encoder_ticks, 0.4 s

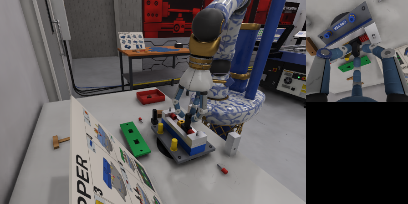R joints -35 26 -20 88 6 67 2, 522 161 143, 3 -5 -100, 97 22 1, 27, tips 0 -22 147, 19 11 146, -19 11 147. Torso joints 487. Base. Camera 899 411 394, -60 -67 -44, -75 66 2
1645,2347,1822,3048,2114,2807,2075,27,0,-22,147,19,11,146,-19,11,147,487,0,0,2048

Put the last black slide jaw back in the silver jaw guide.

1675,2311,1830,3033,2101,2855,1987,31,0,-24,147,21,12,146,-20,11,147,487,0,0,2048
